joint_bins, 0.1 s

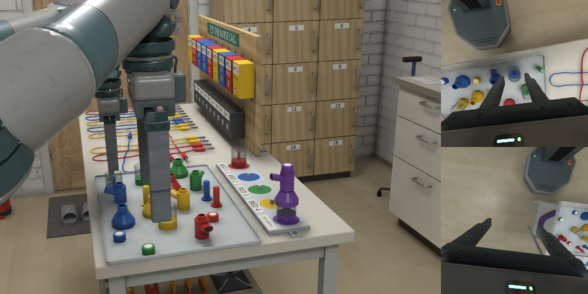R joints 106 66 -82 125 -71 105 -118, 445 -348 251, 0 0 -100, 0 100 0, 128. L joints 102 59 -107 140 -91 81 -100, 406 270 83, 0 0 -100, 0 100 0, 56. Torso joints 637. Base. Camera 379 -1045 540, 21 93 -31, 97 -23 -1

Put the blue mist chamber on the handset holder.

128 128 128 128 128 128 128 255 127 128 127 128 126 127 128 112 128 128 128 128
